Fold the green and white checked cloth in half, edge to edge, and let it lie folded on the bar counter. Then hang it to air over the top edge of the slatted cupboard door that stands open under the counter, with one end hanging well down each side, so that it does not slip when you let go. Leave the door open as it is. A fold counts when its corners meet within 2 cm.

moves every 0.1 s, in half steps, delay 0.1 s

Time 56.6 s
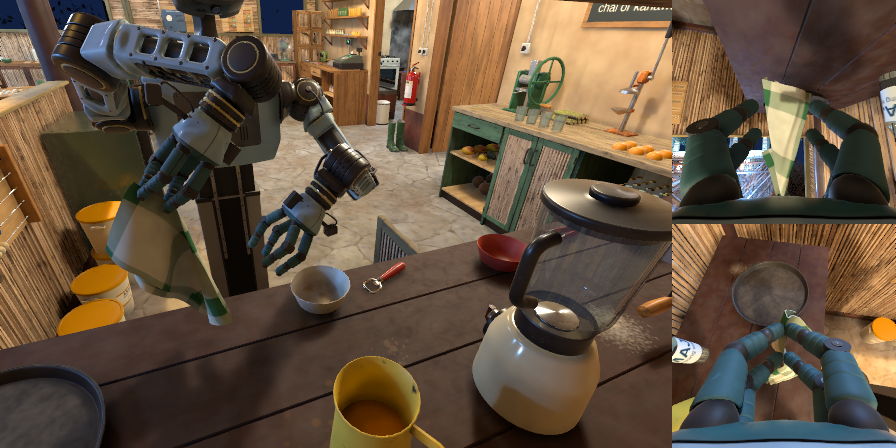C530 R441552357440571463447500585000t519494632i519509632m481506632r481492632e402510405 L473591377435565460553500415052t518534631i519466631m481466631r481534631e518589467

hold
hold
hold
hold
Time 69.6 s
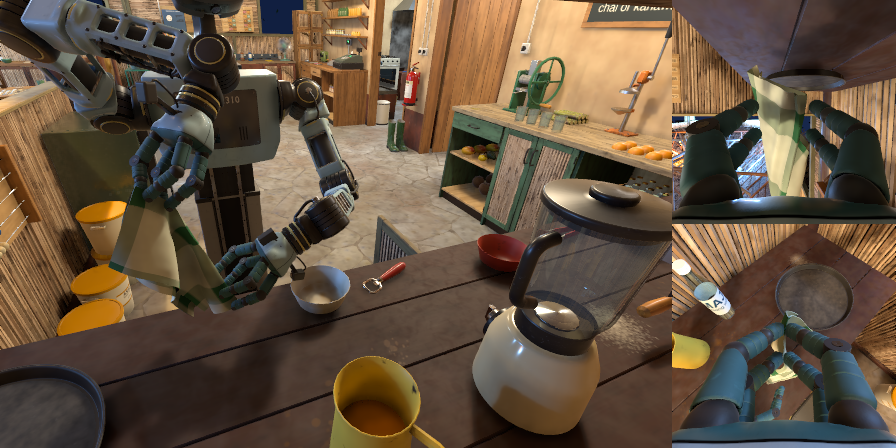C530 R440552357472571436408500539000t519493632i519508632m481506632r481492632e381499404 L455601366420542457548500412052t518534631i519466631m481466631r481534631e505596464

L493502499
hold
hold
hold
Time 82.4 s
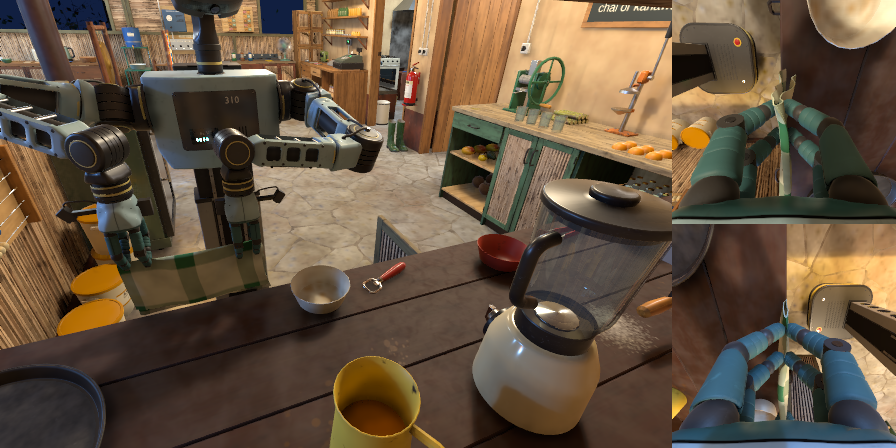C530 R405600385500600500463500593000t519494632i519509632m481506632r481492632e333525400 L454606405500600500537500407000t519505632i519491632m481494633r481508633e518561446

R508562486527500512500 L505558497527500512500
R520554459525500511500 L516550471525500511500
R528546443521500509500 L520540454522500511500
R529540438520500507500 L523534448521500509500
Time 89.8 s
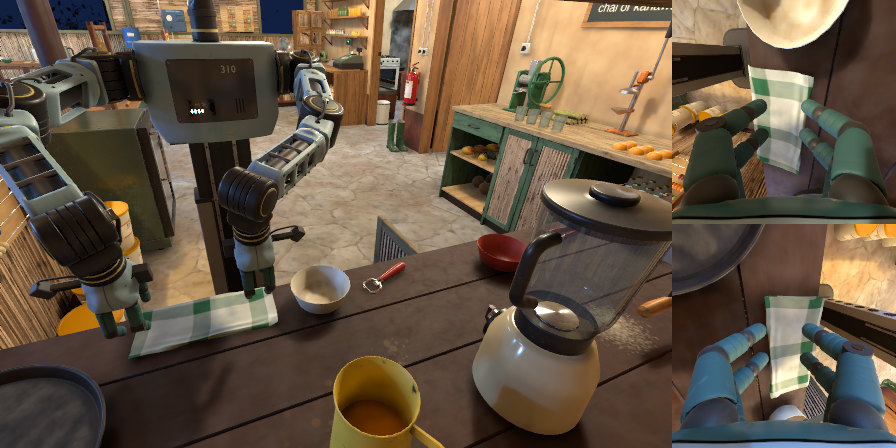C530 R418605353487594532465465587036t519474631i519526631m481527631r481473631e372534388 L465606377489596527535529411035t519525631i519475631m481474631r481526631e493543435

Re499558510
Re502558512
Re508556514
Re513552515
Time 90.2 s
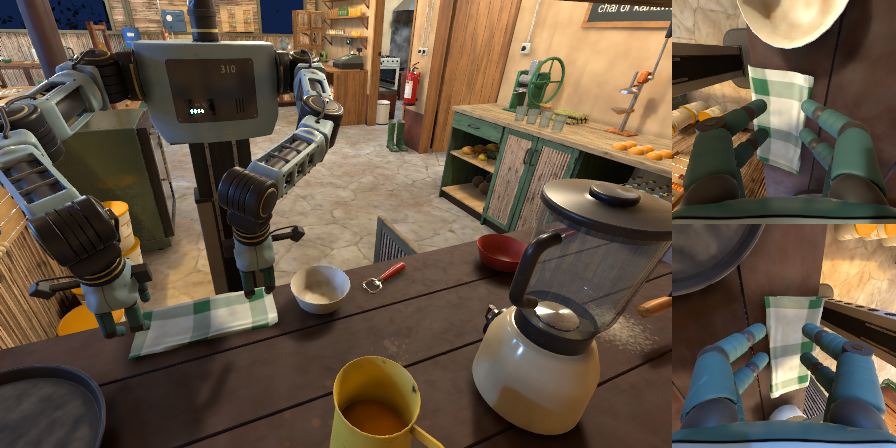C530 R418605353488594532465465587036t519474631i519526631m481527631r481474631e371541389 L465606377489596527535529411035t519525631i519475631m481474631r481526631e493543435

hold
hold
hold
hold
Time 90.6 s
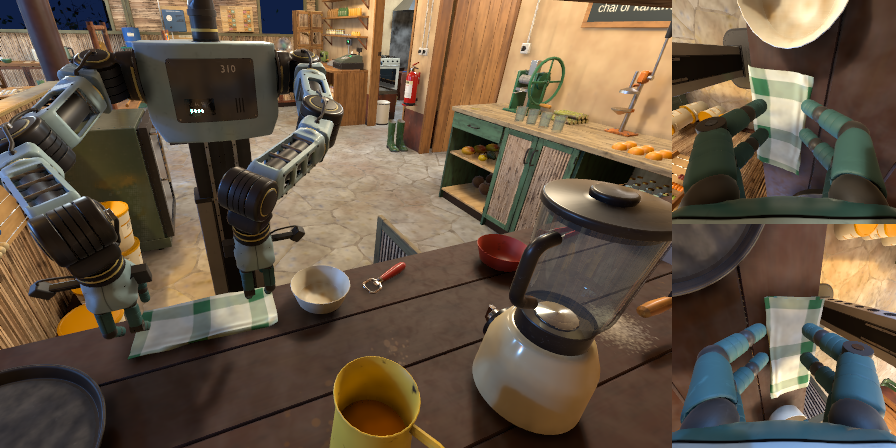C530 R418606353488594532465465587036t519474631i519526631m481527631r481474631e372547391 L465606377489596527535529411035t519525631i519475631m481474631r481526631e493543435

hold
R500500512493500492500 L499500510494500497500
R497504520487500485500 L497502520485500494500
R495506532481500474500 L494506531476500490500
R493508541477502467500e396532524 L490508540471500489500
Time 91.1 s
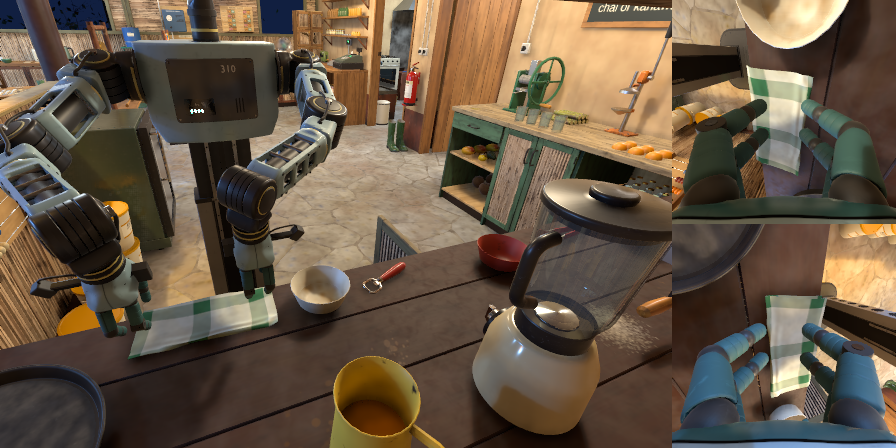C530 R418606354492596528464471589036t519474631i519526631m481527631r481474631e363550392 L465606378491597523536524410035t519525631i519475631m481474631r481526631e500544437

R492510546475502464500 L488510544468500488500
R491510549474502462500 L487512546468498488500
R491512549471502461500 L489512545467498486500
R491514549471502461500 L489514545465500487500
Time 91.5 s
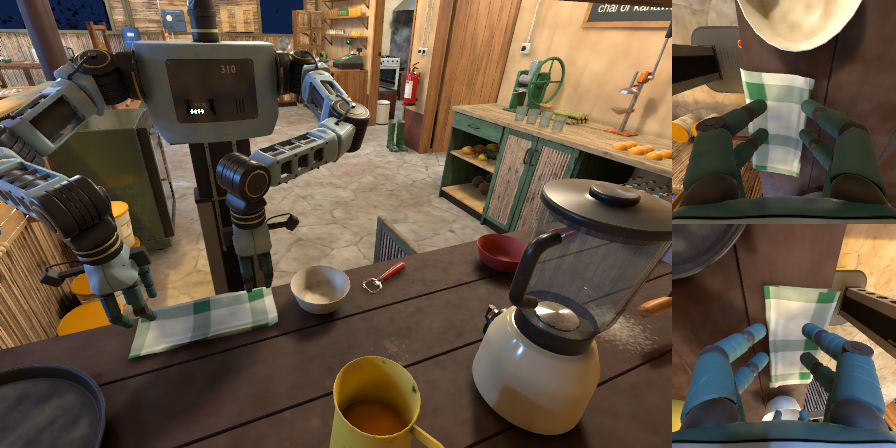C530 R417608360509599514461490592036t519474631i519526631m481527631r481474631e349553396 L464608383498600506537506407035t519525631i519475631m481474631r481526631e510547442

R489518550470500464500 L487518546464500486500
R487520551469498465500 L487520546464500486500
R486522552467498466500 L486522545462500485500
R483524551465498467500 L486524545462500485500
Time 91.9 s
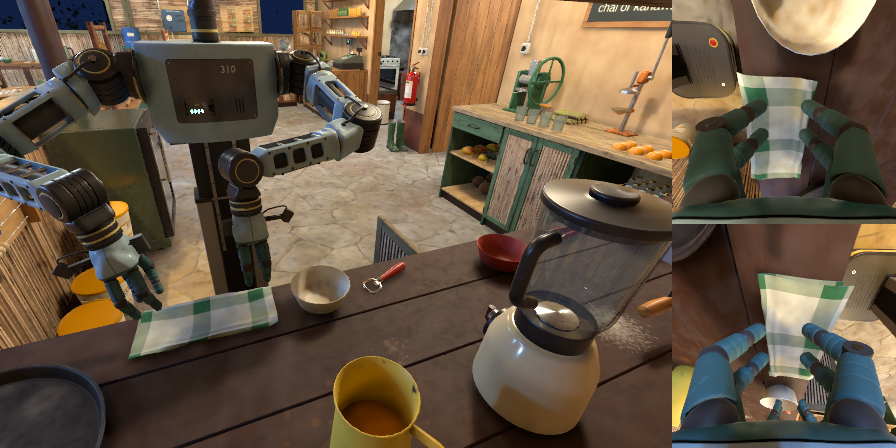C530 R416611367529596496462515591036t519474631i519526631m481527631r481474631e332554405 L462611390506599485537484409035t519526631i519474631m481474631r481526631e517548447

R481528552463498470500 L484528546459500484500
R478530551462496473500 L485532547458500482500
R479532553460496474500 L485534547458502482500
R483532555461496476500 L486534545458502482500
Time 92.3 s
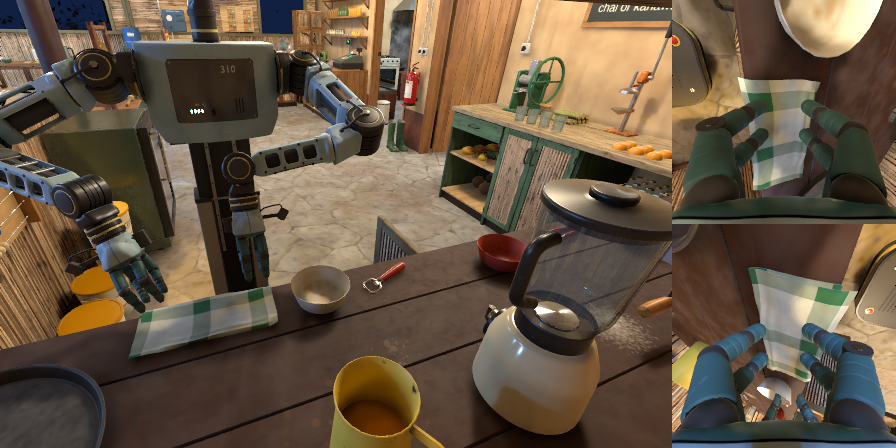C530 R413616375545586477466541585036t519474631i519526631m481527631r481474631e320550416 L460615397515591462535459415035t519526631i519474631m481474631r481526631e519552451

R496528555468494479500e469524563 L488530539464500486500e483526503
R498522545473496485500e478560591 L488524532471500489500e482518496
R506516536477498488500e492600628 L488520527477500492500e476492477
R489520525477504492500e508616677 L490520526479500491500e466466455
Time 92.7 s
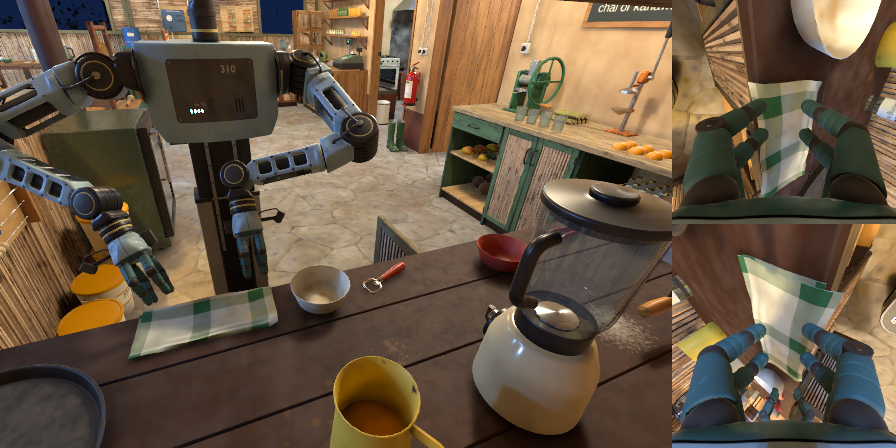C530 R412620383556574462469561573036t519474631i519526631m481527631r481474631e314552426 L458620403523580444530439426035t519526631i519474631m481474631r481526631e517556451

R473528525472510495500e545628739 L491526528476500490500e442444434
R458538528465516499500e590614778 L494534533473500488500e412442426
R456550532463522503500e632584775 L495542532469500485500e391460433
R465560531460526506500e656550731 L498550529469498485500e383488451
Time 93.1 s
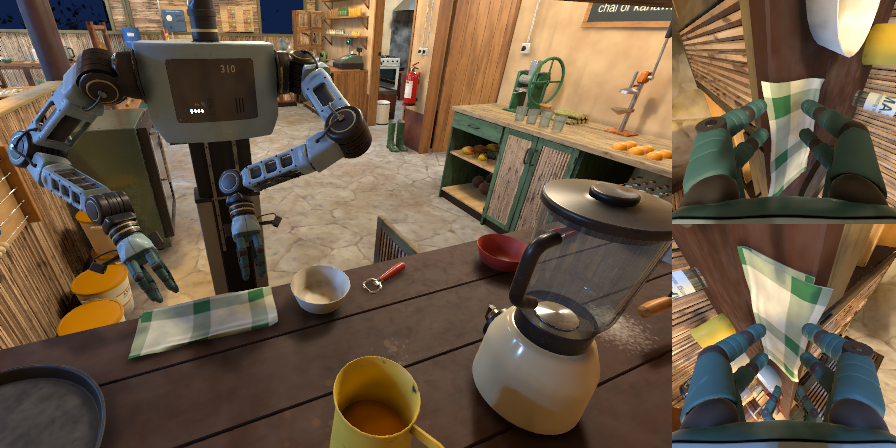C530 R410624387558563448475574562036t519474631i519526631m481527631r481474631e324575470 L456626408527568431526426437035t519526631i519474631m481474631r481526631e503548440

R480558525464524506500e644524667 L499548519473498488500e397510473
R492548518473520506500e614512605 L499540510479500491500e424518488
R499532510484514504500e576506558 L498526505e454514496
Re541504528
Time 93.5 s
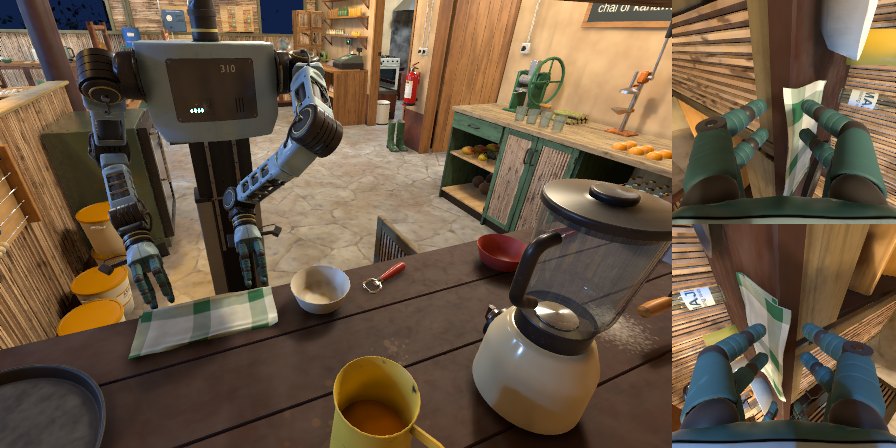C530 R406633390549553431479584550036t519474631i519526631m481527631r481474631e344578492 L456633410531554422520416450035t519526631i519474631m481474631r481526631e489550436

hold
hold
hold
R503498498 L505500493
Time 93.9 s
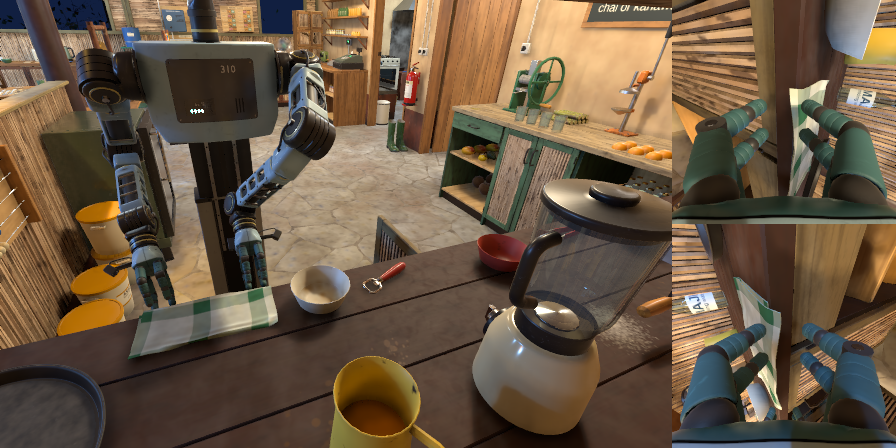C530 R406634391547552429480585549036t519474631i519526631m481527631r481474631e346579493 L455634411531553421520415451035t519526631i519474631m481474631r481526631e488550436

R505498493e510506497 L509500483
R507498487e516508496 L514500472
R507496484e518510495 L515502466
R507496487e518510495 L512508473
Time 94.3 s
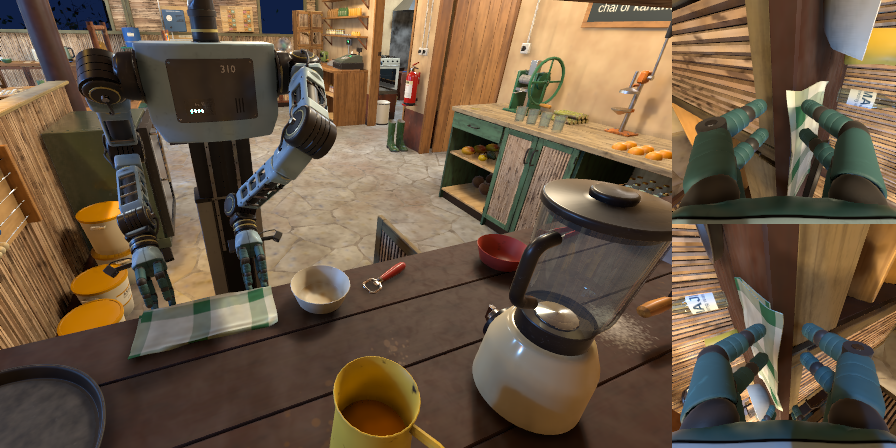C530 R406634389547552429480585549036t519474631i519526631m481527631r481474631e347579492 L456634408531553421520415451035t519526631i519474631m481474631r481526631e489549436

R506494490e515508498 L510514481
R503496494e514506501 L504514491
R503496496e513504502 L501512497
Re510502501
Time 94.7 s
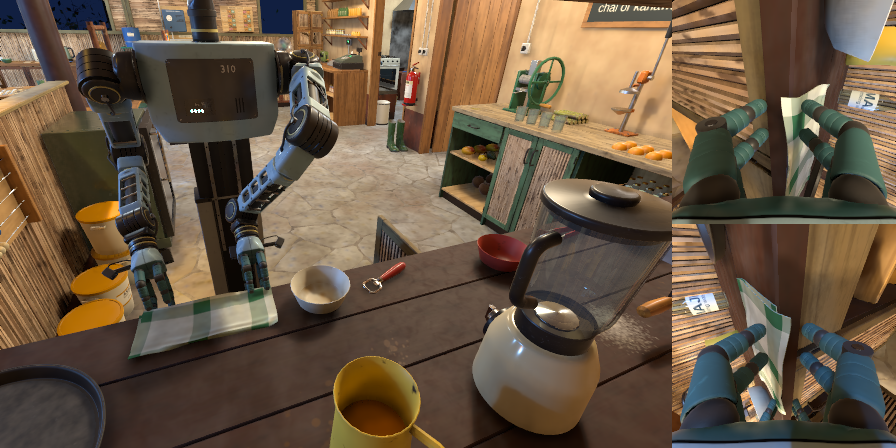C530 R407634387547552429480585549036t519474631i519526631m481527631r481474631e350581492 L458636404531553421520415451035t519526631i519474631m481474631r481526631e490549436

hold
hold
hold
R501496502 L498500508t500500499
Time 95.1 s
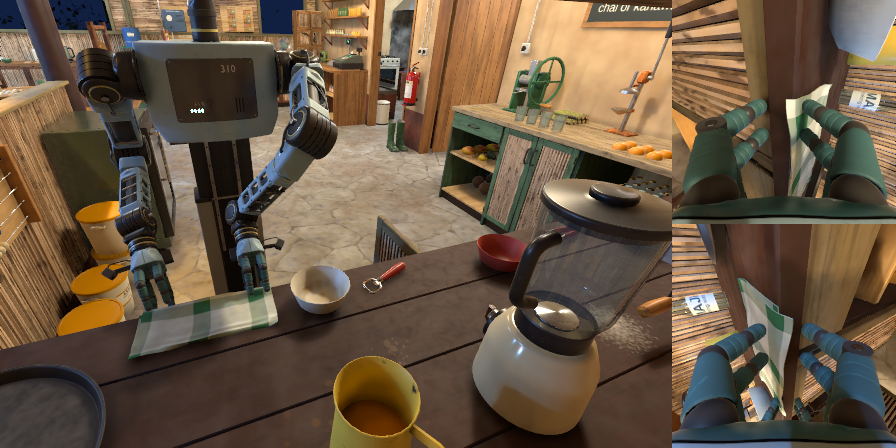C530 R408633387547552429480585549036t519474631i519526631m481527631r481474631e351581492 L458637404531553421520415451036t519526632i519474631m481474631r481526631e489550436

R500496500e509500504 L495500512
R502496499e512502505 L494500517
R502496499e515502506 L494498517t500499500
Re515502506 L496492514r500499500
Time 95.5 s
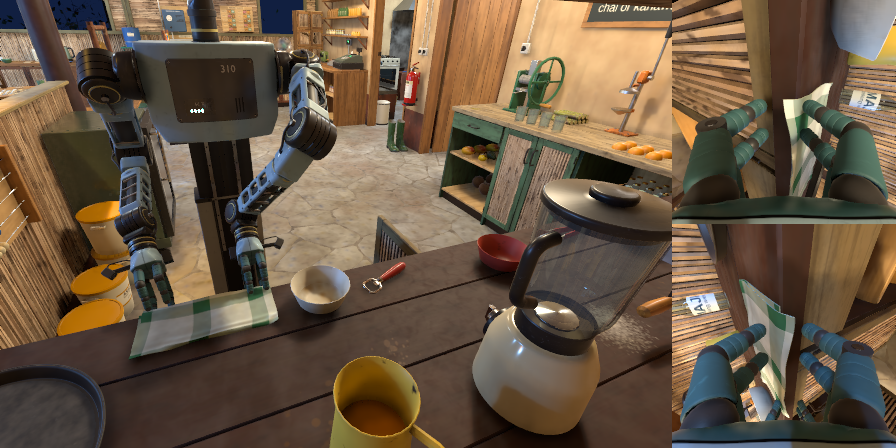C530 R408633386547552429480585549036t519474631i519526631m481527631r481474631e353581493 L457637406531553421520415451036t519527631i519474631m481474631r481527631e489550437

R501496502 L499482507
R500496500e515500506 L503476501
R502496499e515500506 L503474496
R502496499e513500502 L503482496
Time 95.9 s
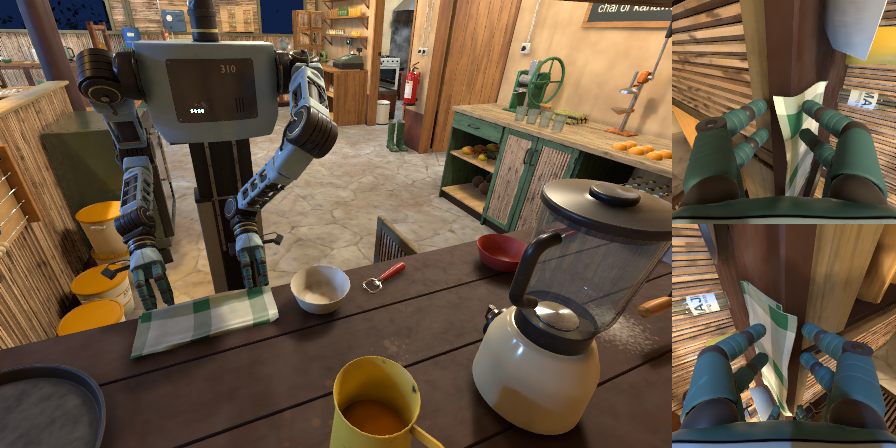C530 R408633386547552429480585549036t519474631i519526631m481527631r481474631e354581493 L457634406531553421520415450035t519526631i519474631m481474631r481526631e489549436

Re507500501
L501496502
hold
hold
hold
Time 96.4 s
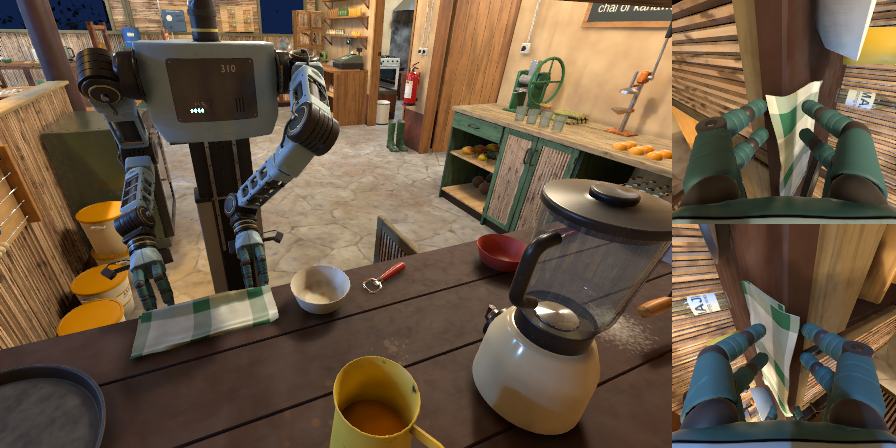C530 R408632386547552429480585549036t519474631i519526631m481527631r481474631e356581493 L457633406531553421520415451035t519526631i519474631m481474631r481526631e490547436

hold
hold
L500500500
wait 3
L500508500
L503514498
L505514493
L507506487
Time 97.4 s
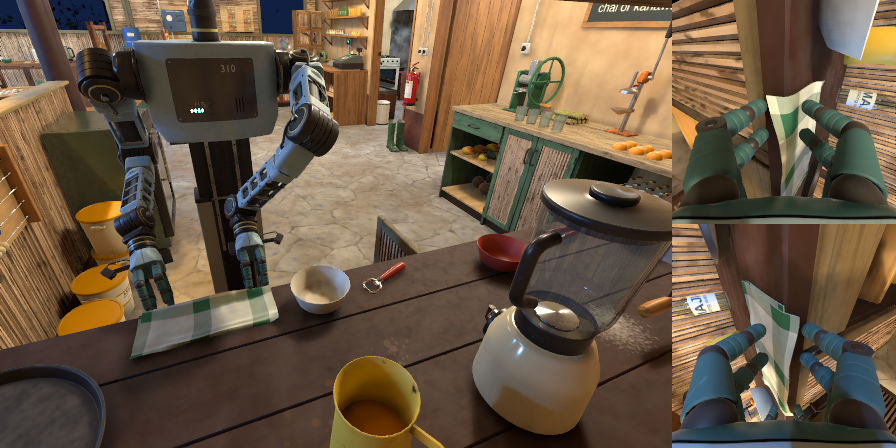C530 R408632386547552429480585549036t519474631i519526631m481527631r481474631e356581493 L457634405531553421520415450035t519526631i519474631m481474631r481526631e490548436

L505496488
L503488494
L500480504
L497476511
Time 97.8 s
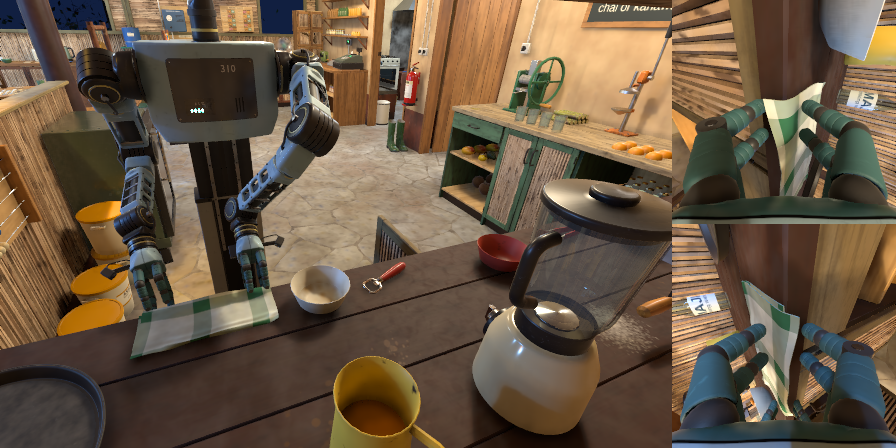C530 R408632386547552429480585549036t519474631i519526631m481527631r481474631e356581493 L458634403531553421520415451035t519526631i519474631m481474631r481526631e490548436

L497482511
hold
hold
hold
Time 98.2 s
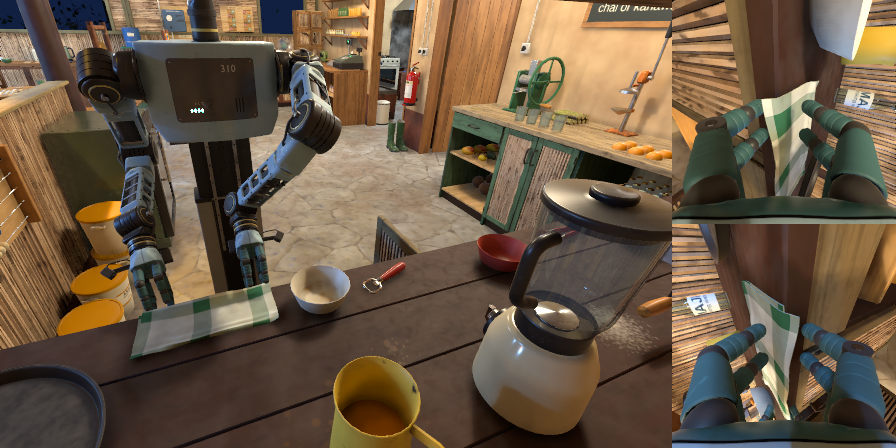C530 R408632386547552429480585549036t519474631i519526631m481527631r481474631e356581493 L458631404531553421520416450035t519526631i519474631m481474631r481526631e491546435

Rt500505500i500495500m500495500r500505500 Lt500495500i500505500m500505500r500495500
hold
Rt500505500i500495500 L499500503i500505500m500505500r500495500
Rt500505500i500495500m500496500r500505500 Lt500495500i500505500m500505500r500495500
Rt500505500i500495500m500496500r500505500 Li500505500m500505500r500495500
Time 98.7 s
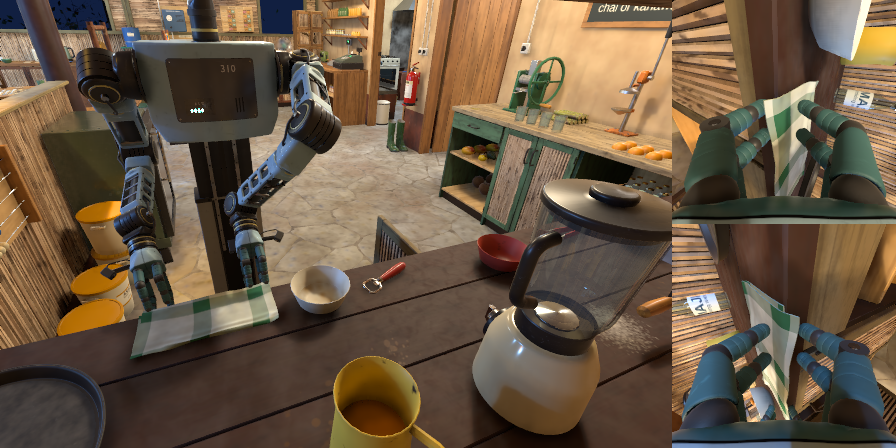C530 R408632386547552429480585549027t519479631i519522631m481522631r481478631e356581493 L458631404531553421520415451027t519521631i519479631m481478631r481522631e491546435

Rt500505500i500495500m500496500 Lt500496500i500505500m500505500r500495500
Rt500505500i500495500m500496500r500505500 Lt500495500i500505500m500505500r500495500
Rt500505500i500495500m500496500r500505500 Li500505500m500505500r500495500
Rt500505500i500495500m500496500 Lt500495500i500505500m500505500r500495500
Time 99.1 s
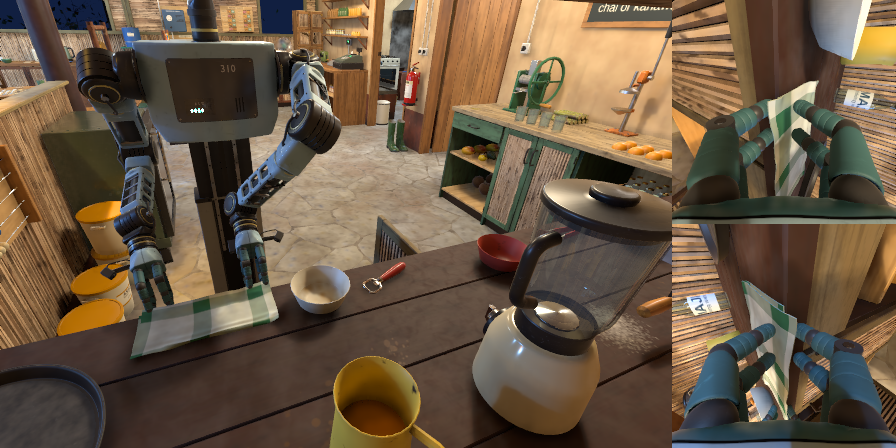C530 R408632386547552429480585549015t519485631i519516631m481518631r481483631e356581493 L458631404531553421520415451015t519515631i519485631m481484631r481516631e491546436

Rt500505500i500495500m500496500r500505500 Lt500495500i500505500m500505500r500495500
Rt500505500i500495500m500496500r500505500 Lt500495500i500505500m500505500r500495500
Rt500505500i500495500m500496500 Lt500495500i500505500m500505500r500495500
Rt500505500i500495500m500496500r500505500 Lt500495500i500505500m500505500r500495500
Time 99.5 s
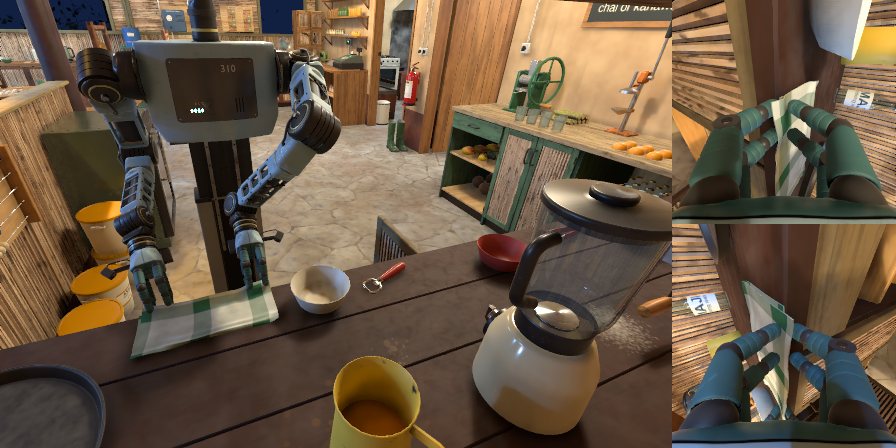C530 R408632386547552429480585549003t519491631i519511631m481513631r481489631e356581493 L458631404531553421520415451004t519510631i519490631m481490631r481510631e491546436

Rt500505500i500495500m500501500r500505500 Lt500495500i500501500m500505500r500495500
Rt500506499i500494499 Lt500495500i500500499m500499500r500494500
Rt500507499i500493499r500505500 Lt500494500r500494500
Rt500503499i500497499r500505500 Li500504499m500502499r500495499
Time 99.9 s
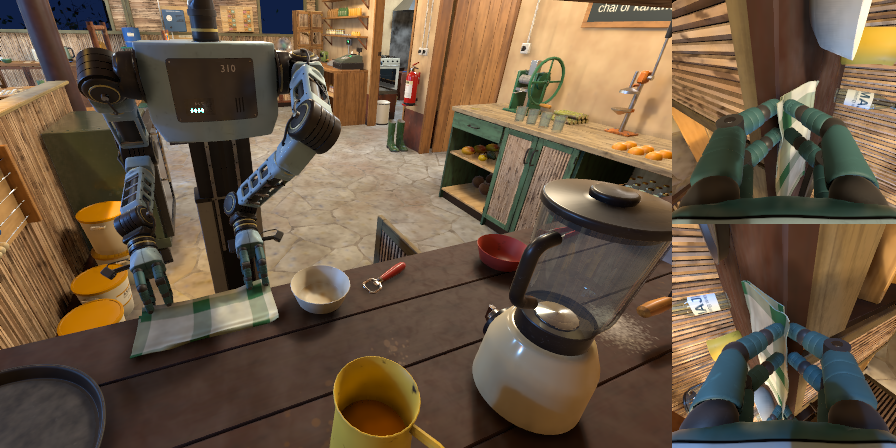C530 R408632386547552429480585549000t519493632i519509632m481512631r481493631e356581493 L458631405531553421520415450001t519506632i519489632m481491632r481507632e491546436

Rr500505500 Lt500493496i500515494m500514494r500489494
Rt500505498i500494498m500499500r500501500 Lt500494496i500515495m500514495r500490495
Rt500517492i500477488m500482492r500516490 Lm500514495
Rt500527483i500463474m500466479r500530476 Li500514495
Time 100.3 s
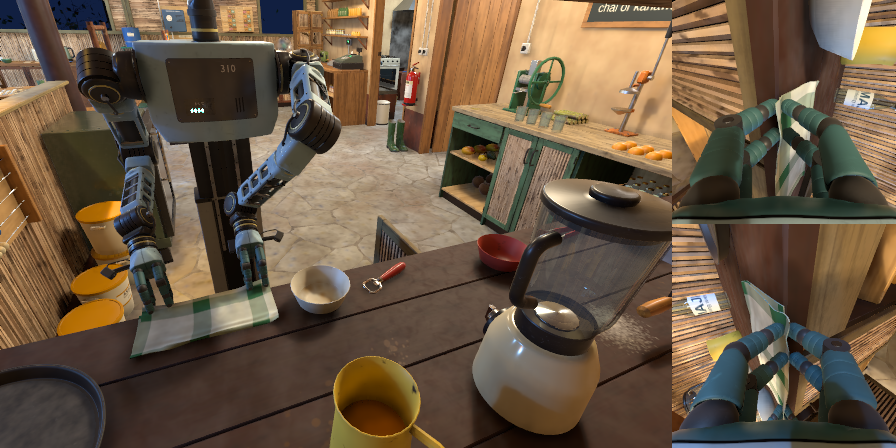C530 R408632386547552429480585549000t519494633i519509633m481514631r481497631e356581493 L458631404531553421520415450000t519505632i519489632m481490632r481505632e491546436

Rt500534475i500455461m500458468r500538464 Lr500489495
hold
Rm500461469 L501500502
L499502503
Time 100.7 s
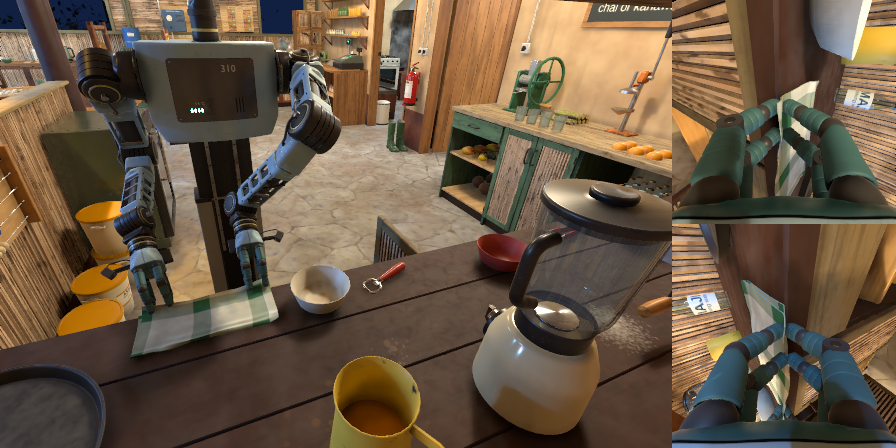C530 R408632386547552429480585549000t518495632i519507632m481510630r481498630e356581493 L458631404531553421520415450000t519506632i519490632m481491632r481506632e491546436

hold
L500502504t500492496r500488494
L500502504t500492497r500489495
L498502505
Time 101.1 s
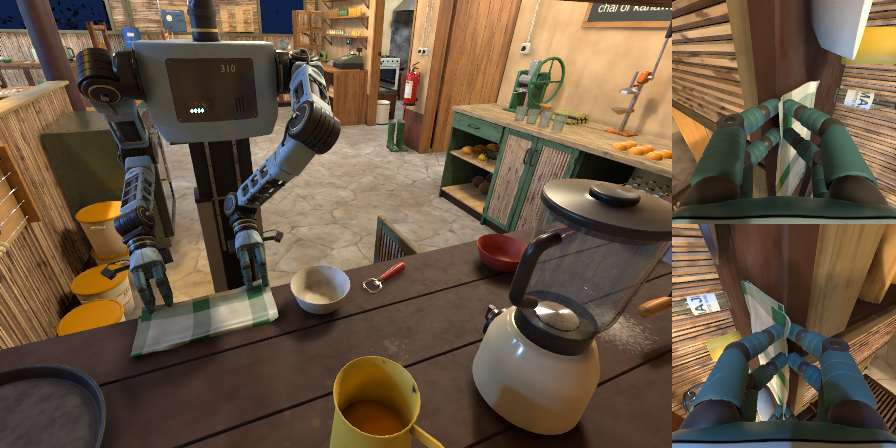C530 R408632386547552429480585549000t518495632i519507631m481510630r481498630e356581493 L458632405531553421520415451000t519506632i519490632m481491632r481506632e491546436

L498502505t500491496i500514494m500514494r500487494
L498502505t500490495i500516493m500515493r500486493
L498504505i500517492m500517493r500485492
Lt500489495i500518492m500518492r500483492
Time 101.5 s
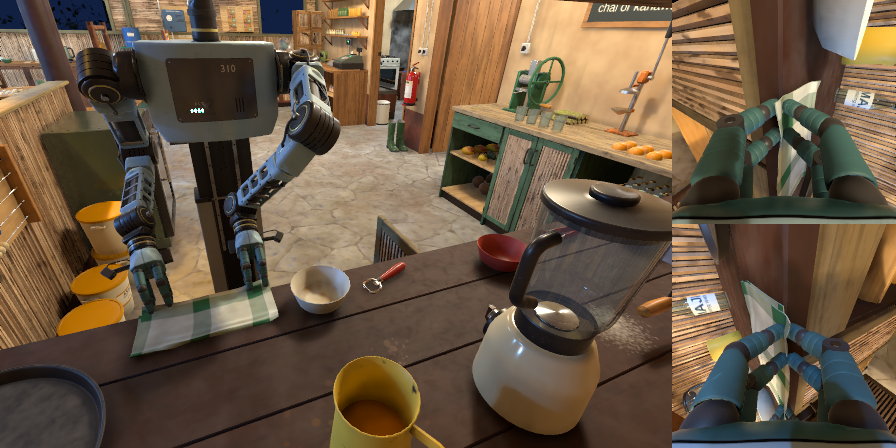C530 R408632386547552429480585549000t518495632i519507631m481510630r481498630e356581493 L457632405531553421520415451000t519505632i519490632m481491632r481506632e491547436

Lt500488494i500520491m500519491r500482491
Lt500487494i500521490m500520490r500480490
Lt500486493i500522489m500521489r500479488
L499502503500500500500i500523488m500522488r500478487
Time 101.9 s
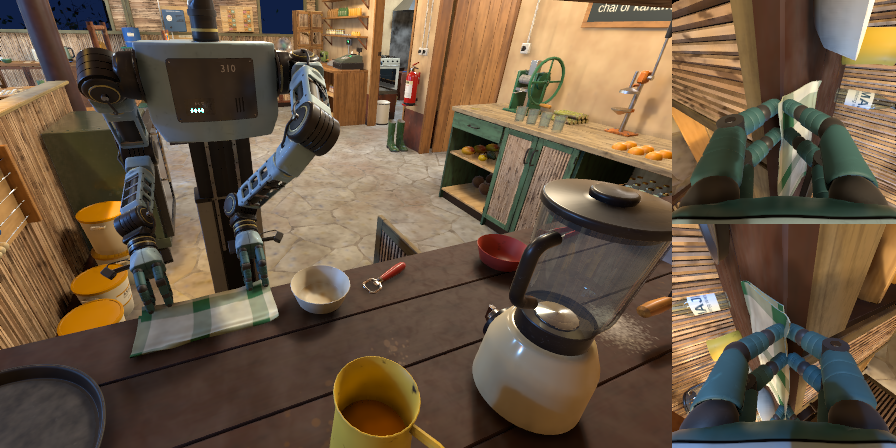C530 R408632386547552429480585549000t518495632i519507631m481510630r481498630e356581493 L457632405531553421520415451000t519506632i519490632m481491632r481506632e491547436

Lt500484492i500524487m500523487r500477487
Li500525487m500525487r500476486
Lt500483491i500527486m500526486r500475485
Lt500482490i500528484m500527485r500473484
Lt500481490i500529484m500527484r500472483
Lt500481489i500530483m500528483r500471482
R500500500 Lt500480489i500531482m500529482r500470481
Lt500479488i500532481m500531481r500469480
Li500533480m500531480r500468479
Lt500478487i500534479m500532479r500467478
Lt500477486i500535477m500533477r500466476
Lt500476485i500536476m500534476r500465475
Li500537475m500535475r500464474
Lt500475484i500537474m500536474r500464473
Lt500474484i500538473m500537473r500463472
Lt500474483i500539472m500538472r500462471
Lt500473482i500540470m500538471r500461470
Lt500472481i500541469m500539469r500460468
Li500541468m500540468r500460467
Lt500471480i500542467m500541467r500459466
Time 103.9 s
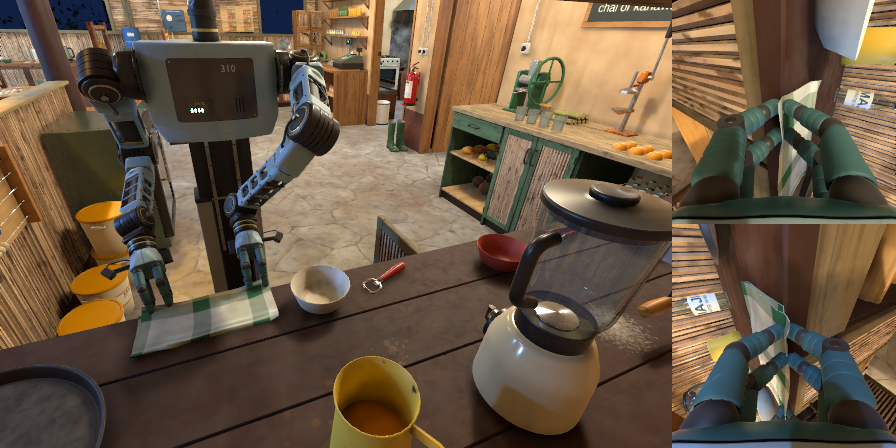C530 R408632386547552429480585549000t518495632i519507631m481510630r481498630e356581493 L457632405531553421520415451000t519505632i519490632m481493632r481506632e490548436

Li500543466m500541466r500458465
Lt500470479i500544465m500542465r500458464
Lt500469478i500544463m500542463r500457462
Lt500469477i500545462m500543462r500456461
Li500545461r500456460
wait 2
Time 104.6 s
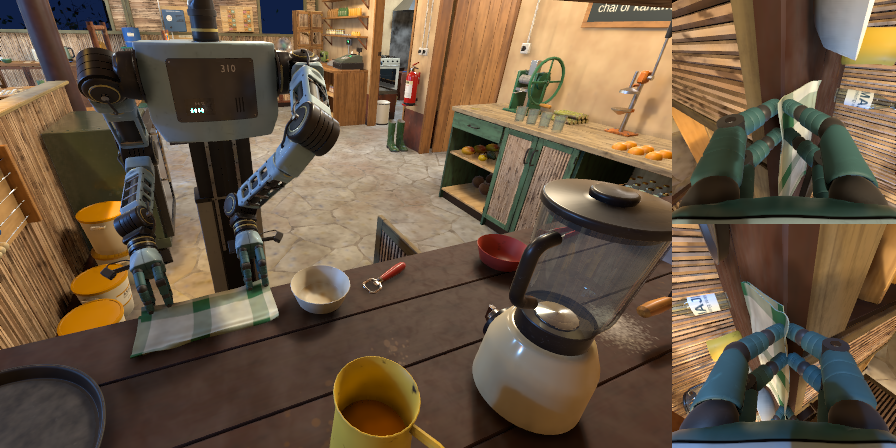C530 R408632386547552429480585549000t518495632i519507631m481510630r481498630e356581493 L457632405531553421520415451000t519505632i519490632m481493632r481506632e490548436

hold
hold
hold
hold
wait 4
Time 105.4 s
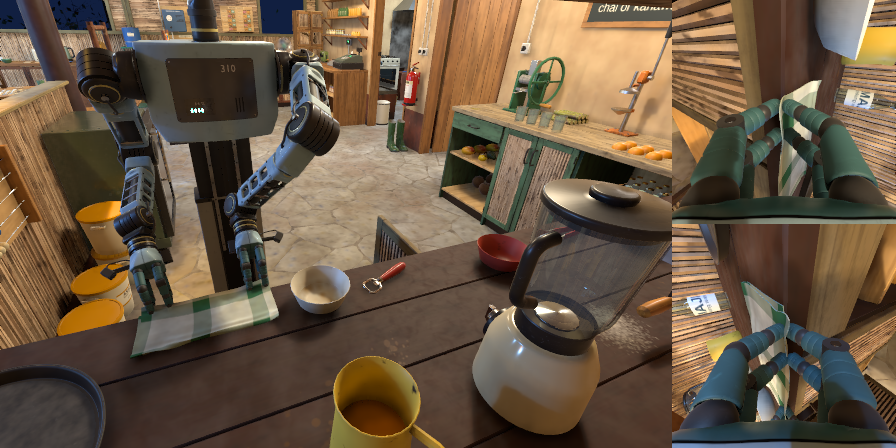C530 R408632386547552429480585549000t518495632i519507631m481510630r481498630e356581493 L457632405531553421520415451000t519505632i519490632m481493632r481506632e490548436

hold
hold
hold
hold
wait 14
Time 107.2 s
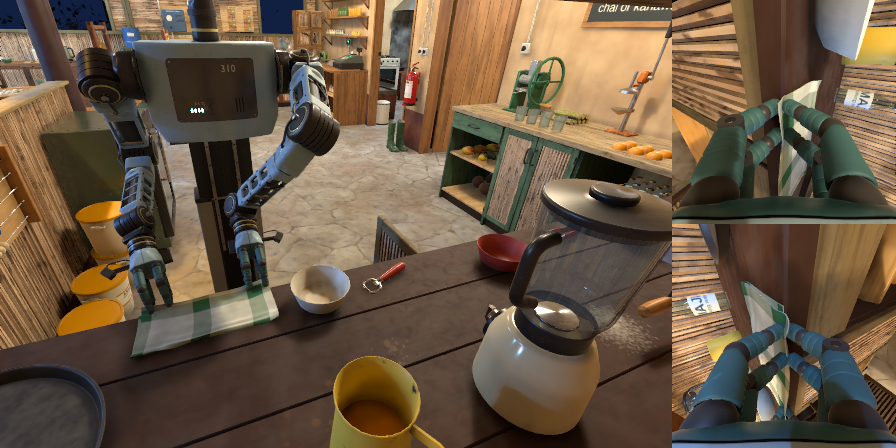C530 R408632386547552429480585549000t518495632i519507631m481510629r481498630e356581493 L457632405531553421520415451000t519505632i519490632m481493632r481506632e490548436

Rm500462470
hold
hold
L501502502
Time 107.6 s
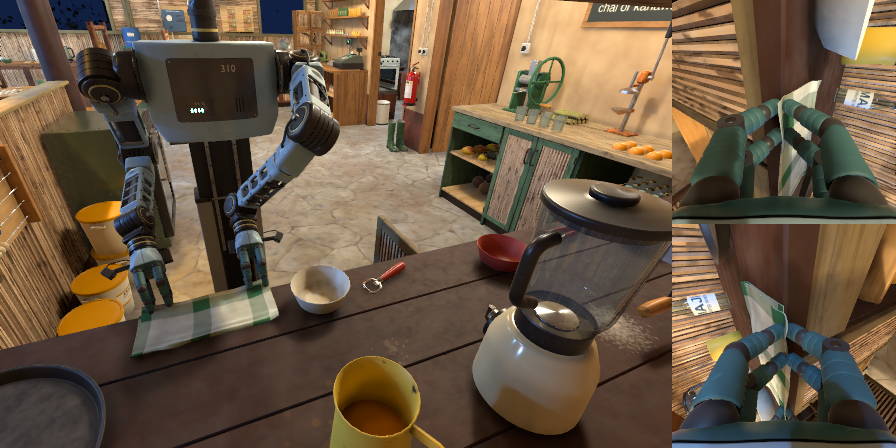C530 R408632386547552429480585549000t518495632i519507631m481509629r481498630e356581493 L457632405531553421520415451000t519505632i519490632m481493632r481506632e490548436

hold
hold
hold
hold
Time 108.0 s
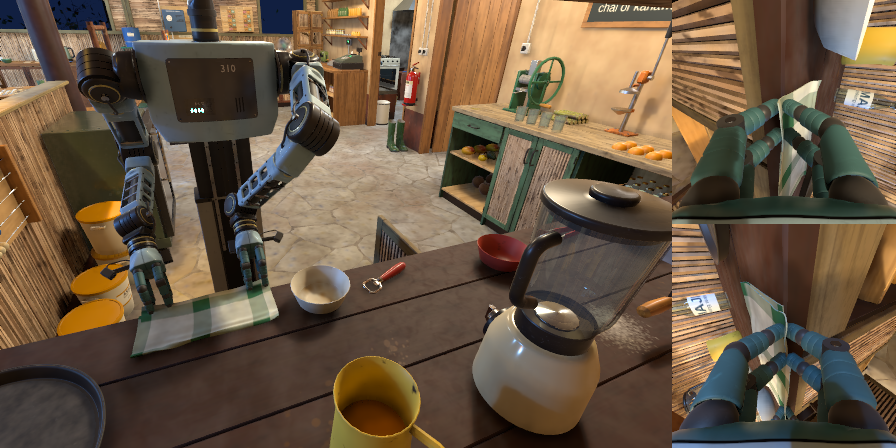C530 R408632386547552429480585549000t518495632i519507631m481509629r481498630e356581493 L457632405531553421520415451000t519505632i519490632m481493632r481506632e490548436

hold
hold
hold
hold
hold
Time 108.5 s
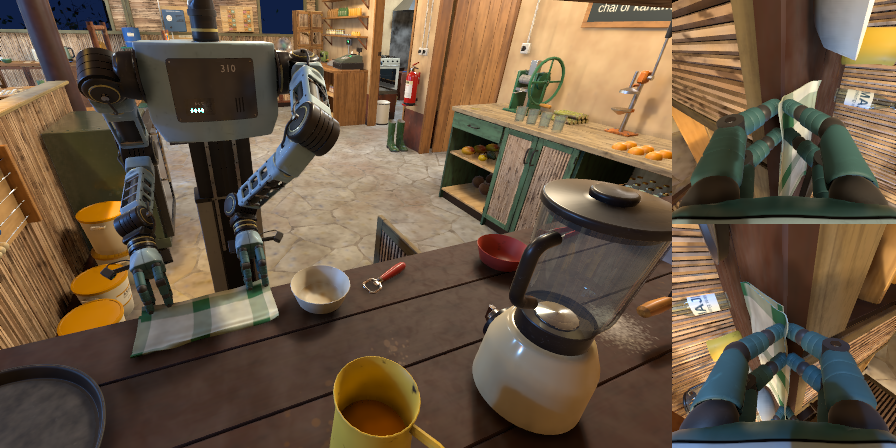C530 R408632386547552429480585549000t518495632i519507631m481509629r481498630e356581493 L457632405531553421520415451000t519505632i519490632m481493632r481506632e490547436

hold
hold
Rm500463471
hold
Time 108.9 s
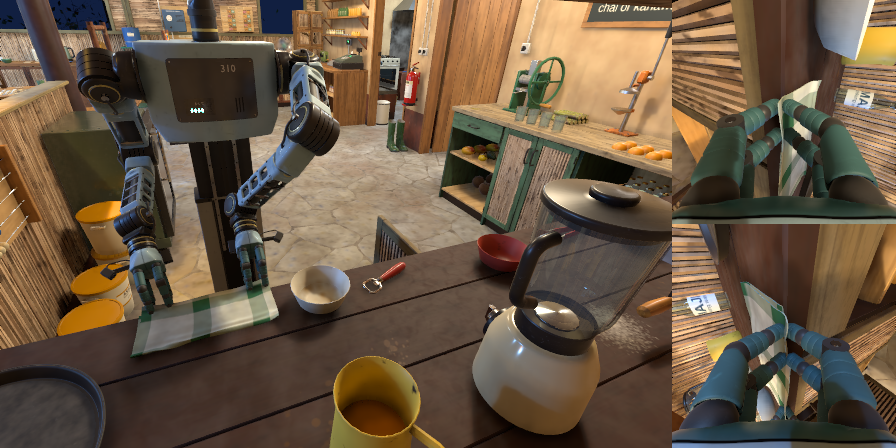C530 R408632386547552429480585549000t518495632i519507632m481509629r481498630e356581493 L457632405531553421520415451000t519505632i519490632m481493632r481506632e490547436

hold
hold
hold
hold
